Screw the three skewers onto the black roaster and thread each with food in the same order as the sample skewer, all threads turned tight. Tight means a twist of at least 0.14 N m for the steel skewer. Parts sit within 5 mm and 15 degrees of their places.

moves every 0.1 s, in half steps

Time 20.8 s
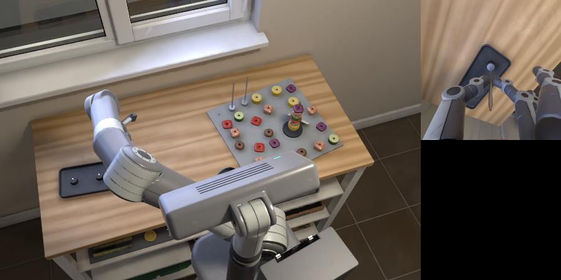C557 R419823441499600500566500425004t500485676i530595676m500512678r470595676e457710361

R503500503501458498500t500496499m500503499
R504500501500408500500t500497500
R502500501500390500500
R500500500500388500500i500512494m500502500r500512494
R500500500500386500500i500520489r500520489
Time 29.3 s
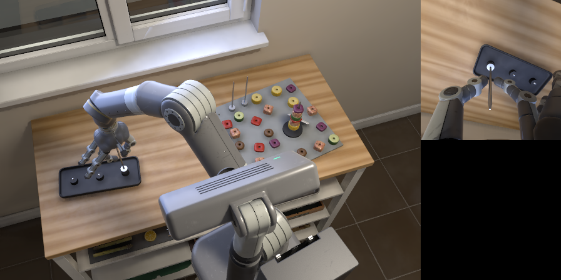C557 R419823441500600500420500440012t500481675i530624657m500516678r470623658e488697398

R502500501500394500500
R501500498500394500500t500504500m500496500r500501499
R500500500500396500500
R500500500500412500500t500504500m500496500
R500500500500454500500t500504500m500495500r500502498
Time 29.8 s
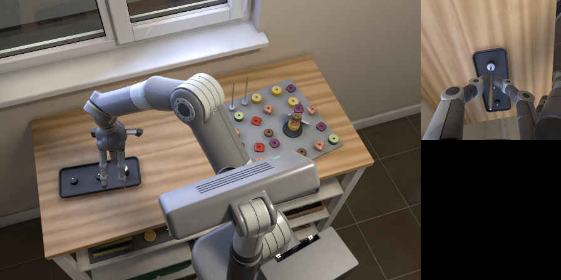C557 R419823441500600500506500400005t500485676i530624657m500513678r470622659e493698405

R500500500500488500500t500504500
Rt500501500m500498499
Rt500506497i500496504m500489495r500500499
R500500500t500512494i500493506m500481490r500497503
Rt500514493i500493506m500478489r500494505
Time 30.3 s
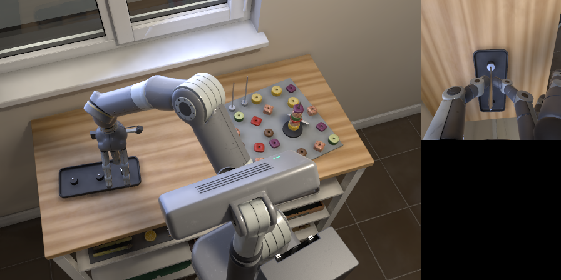C557 R419823441500600500512500401001t500486676i530623658m500511678r470620661e493699405

R500498500500518500500i500492506r500493505
R500498500500560500500i500492506m500478490r500492505
R501498498500594500500i500492506r500494504
R501498498500606500500i500492505r500492505
R501498498500606500500i500492505r500492505
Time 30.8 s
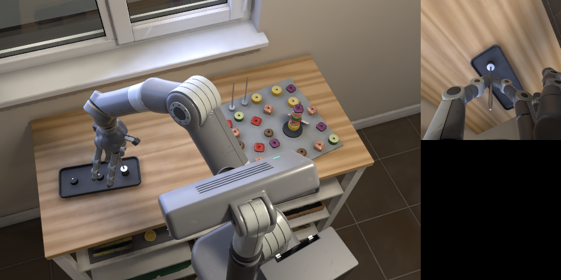C557 R419823441500600500451500413000t500487675i530609669m500510677r470608669e490697401

R501498498500606500500t500514494i500492505r500493504
R501498498500606500500i500492504r500495503
R501498498500606500500i500495503r500496502
R499498498500606500500
R499498498500606500500i500497501r500498501e476498466
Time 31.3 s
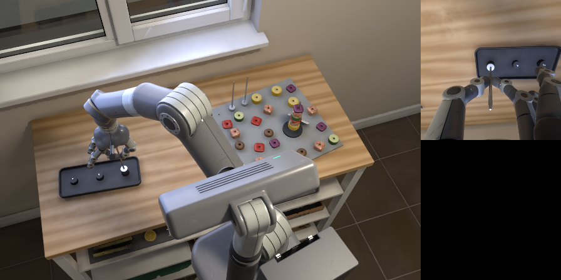C557 R419823441500600500400500498000t500487675i530600674m500510677r470599675e485696394

R499498498500606500500i500498500r500498501
R499498498500608500500
R499498498500612500500i500497501m500479490r500498501
R499498498500612500500
R499498498500610500500
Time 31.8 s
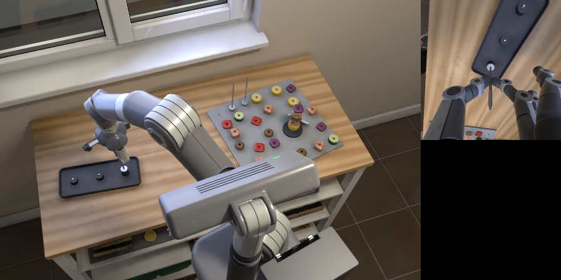C557 R419823441500600500450500587000t500486675i530596676m500510678r470597676e478697386

R499498498500610500500
R499498498500612500500
R499498498500612500500
R499498498500612500500
R498498499500612500500
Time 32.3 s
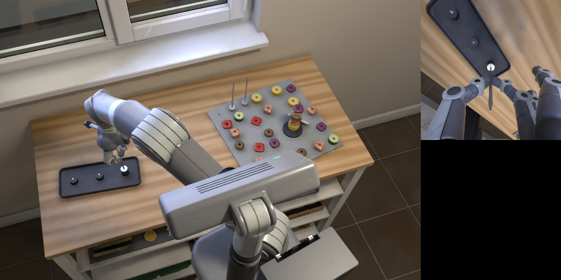C557 R420823441500600500554500584000t500487675i530595676m500510678r470597676e472699378

R498498499500612500500
R498498499500610500500
R498498499500610500500e468520460
R498498499500612500500
R498498499500612500500t500512495m500481491
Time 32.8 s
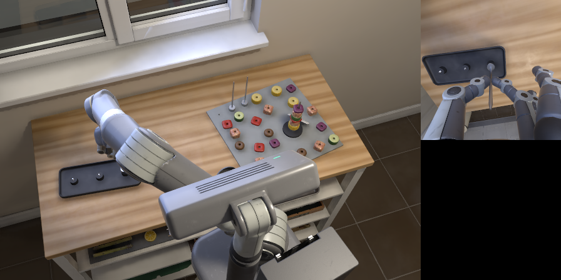C557 R419823441500600500600500491000t500487675i530595676m500510678r470597676e463704368

R500498500500612500500t500505498m500492497
R500498500501608498500t500499500m500501500
R500498500501574498500t500498500m500502500
R500500500500530500500t500497500m500503500
R502502501500470500500t500496500m500503500
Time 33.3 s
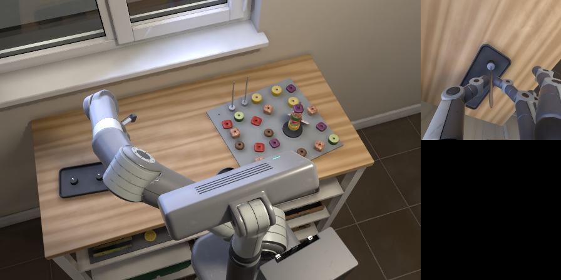C557 R419823441500600500565500424005t500485676i530595676m500513678r470597676e457709361

R504502501500416500500
R502500501500392500500t500498500i500512494m500503500r500511494
R502498501500386500500i500520489r500516490
R500498500500386500500t500499500i500520488r500516490
R500498500499388502500i500516489r500515489
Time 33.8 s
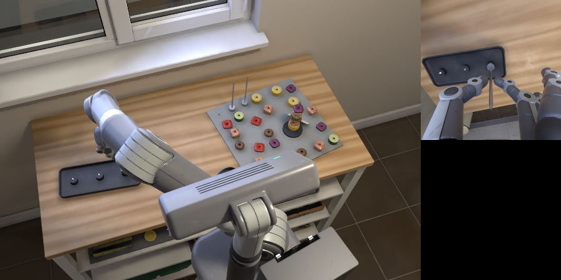C557 R419823441500600500600500500011t500482676i530609669m500517678r470609669e465703370

R500498500499388502500i500511491r500512491
R500500500500388500500i500507494r500509493
R500500500500388500500i500504496
R500500500500388500500
R502498501500390500500
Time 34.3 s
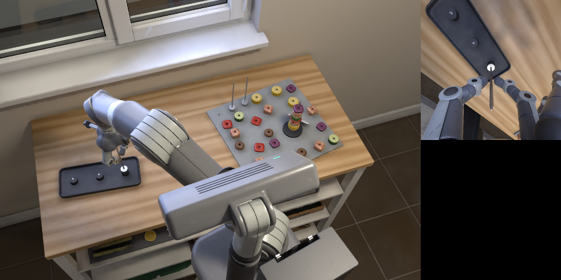C557 R419823441500600500535500594012t500481676i530624657m500517678r470624658e473698379

R500498500500388500500r500501499
R500500500498388499500i500501500
R499500502498390499500
R500500500500392500500
R501498498500392500500
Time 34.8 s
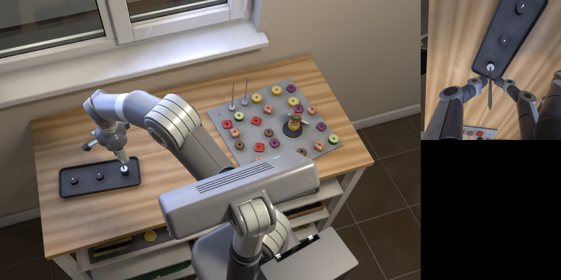C557 R419823441500600500434500575012t500481676i530625657m500517678r470624658e480696388

R500498500500392500500
R499500502500394500500
R500502500498394499500
R501500498498394499500
R502500501500394500500
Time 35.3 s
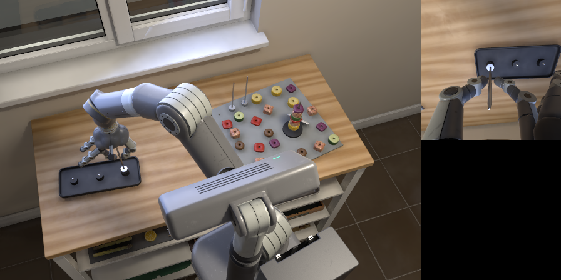C557 R419823441500600500401500490012t500481676i530625657m500517678r470623658e486697395

R502500501500394500500e516504519
R500500500500394500500
R498500499500394500500
R500500500500394500500t500505500m500494500
R502500501500394500500
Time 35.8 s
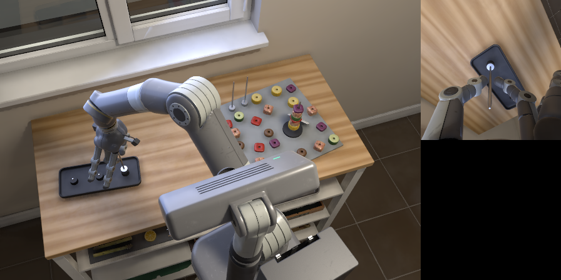C557 R419823441500600500468500405011t500482676i530625657m500516678r470623658e491698402

R502500501500408500500t500505500m500494500
R500500500500450500500t500505500m500494499
R500500500500486500500t500503499m500494497r500501499
R500500500t500508496i500496503m500485493r500498502
Rt500513493i500492507m500478488r500494505
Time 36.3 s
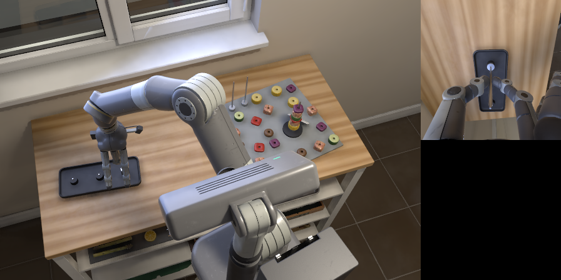C557 R419823441500600500512500401001t500486676i530624658m500511678r470623659e493699405

Rt500514493i500493506m500477488r500491507
Rt500514494i500492506m500477489r500491507
Ri500492506r500494504
Rt500511496i500492506m500482492r500497502
R500496500t500506497i500492505m500489495
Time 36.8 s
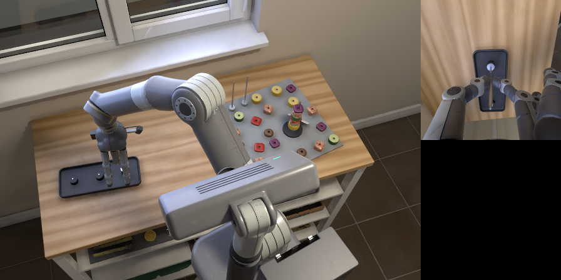C557 R419823441500600500511500401000t500487675i530612668m500510678r470606671e493699405

Rt500506498m500490496
hold
Ri500495503r500502498
Ri500494503
hold
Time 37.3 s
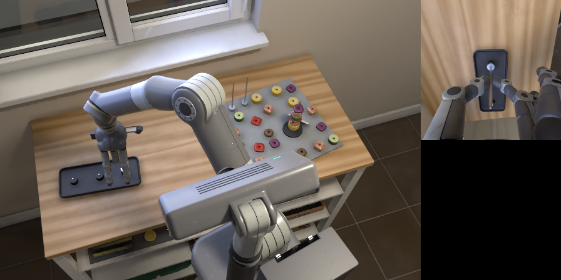C557 R419823441500600500511500401001t500486676i530602673m500511678r470603673e493699405

R502498501500532500500
R502498501500578500500i500496502
R500498500500602500500t500507497i500496502m500488495
R500498500500606500500t500509496m500486494
R500498500500606500500t500511495m500483492
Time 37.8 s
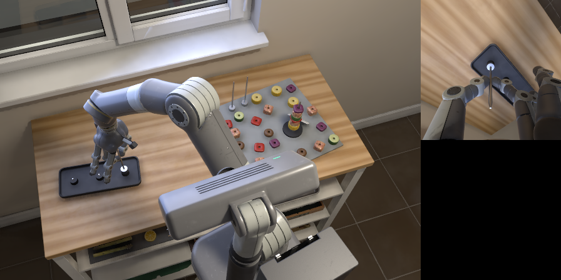C557 R419823441500600500436500423001t500486676i530596676m500510678r470602674e490697400

R501498498500606500500t500512494i500498500m500481491
R501498498500606500500t500514493i500499500m500477489
R501498498500606500500m500478489
R501498498500608500500
R501498498500608500500
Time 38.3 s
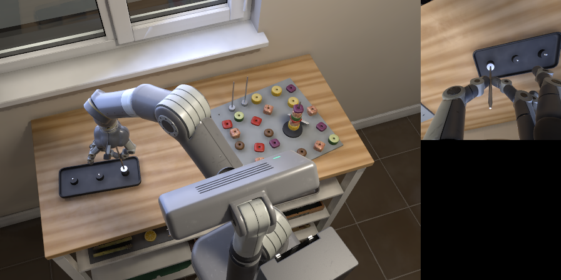C557 R419823441500600500401500517000t500486675i530595676m500510678r470602674e485696394

R501498498500606500500
R501498498500606500500e476500468
R499498498500606500500
R499498498500608500500
R499498498500612500500
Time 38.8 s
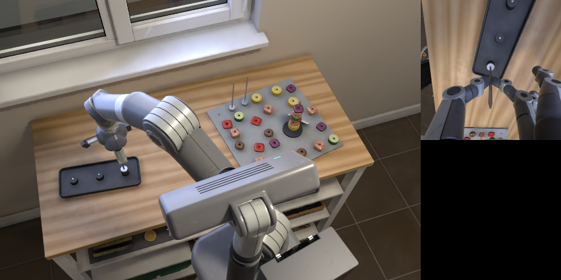C557 R420823441500600500466500594000t500486675i530595676m500510678r470602674e478697386

R499498498500612500500
R499498498500610500500
R499498498500610500500
R498498499500612500500
R498498499500612500500
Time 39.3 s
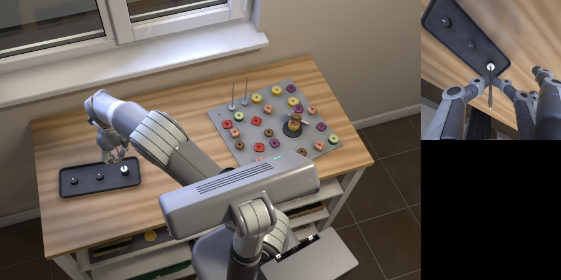C557 R420823441500600500568500574000t500487675i530595676m500510678r470602674e472699377

R498498499500610500500
R498498499500610500500
R498498499500612500500e468520460
R500498500500612500500
R500498500500612500500t500510496m500484493r500504497
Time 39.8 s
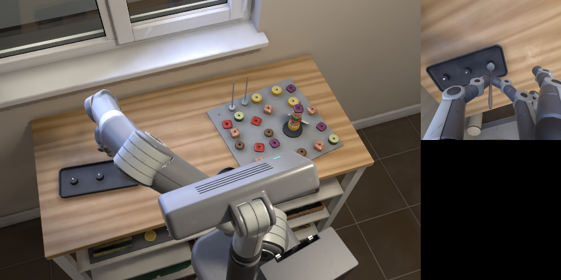C557 R420823441500600499599500485000t500487675i530595676m500510678r470602674e463704368

R499498502501612498500t500503499m500495498r500502499
R499498502501602498500t500499500m500501500r500501500
R500498500502562501500t500498500m500502500
R502500501502512501500t500496500m500502500
R502500501500452500500t500496499m500503499
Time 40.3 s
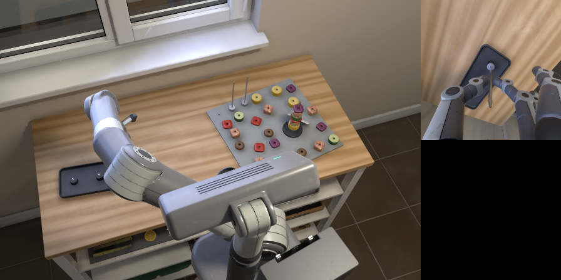C557 R419823441500600500566500425005t500484676i530595676m500513678r470602674e458709361

R502500501500406500500t500497500i500505497m500504500r500504497
R502500501500388500500i500515492r500513492
R502500501500386500500i500520488m500502500r500513491
R500498500500388500500i500519488r500514490
R500498500500388500500i500515490r500512491
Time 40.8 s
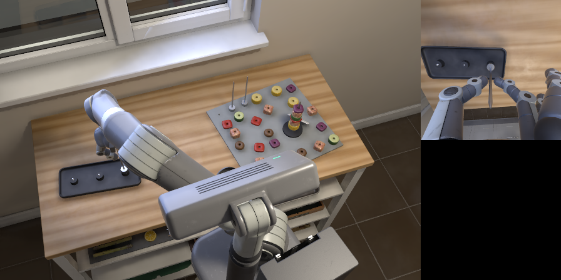C557 R420823441500600500598500517012t500481676i530614665m500517678r470615665e466702370

R500498500500388500500i500509493r500509493
R500500500500388500500i500505496
R500500500498388499500i500503497r500502498
R500500500498388499500
R499498502500388500500r500501499
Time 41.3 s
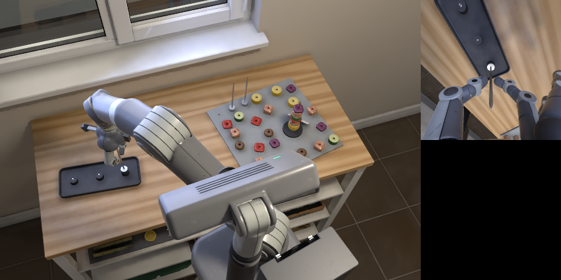C557 R419823441500600500518500598012t500481676i530624657m500517678r470624658e474698380

R500500500500388500500
R500500500498390499500
R500500500498390499500
R502500501499392502500
R502500499499392502500
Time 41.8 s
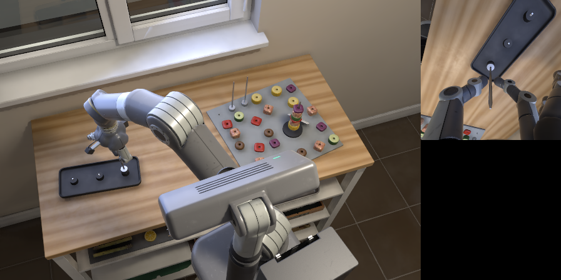C557 R419823441500600500422500562012t500481676i530624657m500517678r470624657e480696388

R500498500500394500500
R498500499500394500500
R500500500500394500500
R502500501500394500500
R500500500500394500500
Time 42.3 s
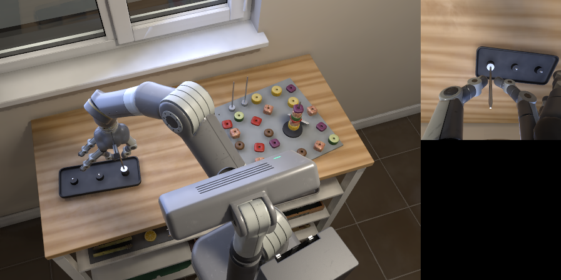C557 R419823441500600500407500464012t500481676i530624657m500517678r470624657e487696396

R500500500501394498500e513506520
R500500500501394498500
R500500500500394500500m500499500
R502500501500394500500t500504500m500495500
R502500501500394500500
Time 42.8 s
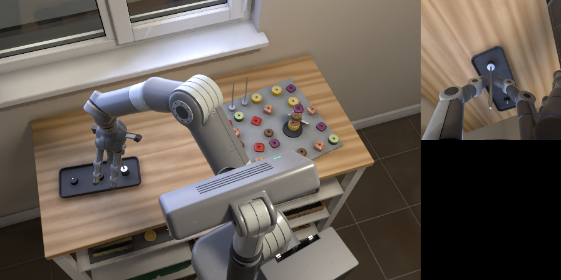C557 R419823441500600500485500401008t500483676i530624657m500514678r470624657e492698402

R500500500500420500500t500504500m500495500
R500500500500464500500t500504500m500495500
R500500500498492499500t500502500m500499500
Rt500504498i500498502m500491496r500498501
Rt500510495i500495505m500483491r500494505
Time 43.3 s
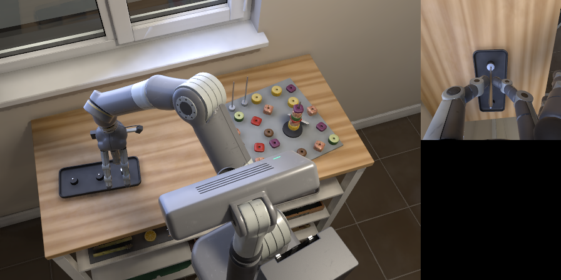C557 R419823441500600500512500401002t500485676i530624657m500511678r470623658e494699405

Rt500514493i500493506m500477488r500492506
Ri500492506r500492506
R500498500502526501500i500492506r500492506
R500498500502570501500i500492506r500492505
R500498500500598500500i500492505r500492505
